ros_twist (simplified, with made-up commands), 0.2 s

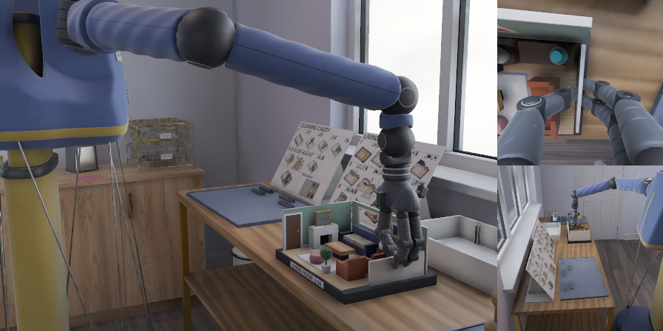R 754 -751 77, 1 -6 -100, 21 -98 6, 0, tips 0 -13 176, 15 10 178, -15 10 178. Base. Camera 196 -1858 508, 19 96 -18, 98 -20 -2

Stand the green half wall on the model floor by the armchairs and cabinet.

twist: {linear: {x: 0.000, y: 0.000, z: 0.000}, angular: {x: 0.00, y: 0.00, z: 0.00}}
gripper: {position: 0.000}
thumb: {thumb_x: 0.000, thumb_y: -0.072, thumb_z: 0.038}
index: {index_x: 0.000, index_y: 0.052, index_z: 0.026}
middle: {middle_x: 0.000, middle_y: 0.052, middle_z: 0.027}
cmd_vel: {linear: {x: 0.000, y: 0.000}, angular: {z: 0.00}}
